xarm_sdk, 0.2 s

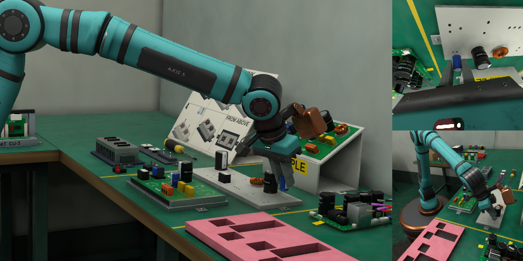R 647 -579 59, 44 -4 -90, 10 100 0, 20. Camera -610 -1416 442, 73 66 -18, 67 -74 4
arm.set_servo_cartesian([646.5, -578.8, 59.1, 179.7, 26.2, 174.4])
arm.set_gripper_position(155)

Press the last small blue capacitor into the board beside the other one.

arm.set_servo_cartesian([627.7, -547.9, 104.4, 179.7, 26.1, 163.4])
arm.set_gripper_position(0)
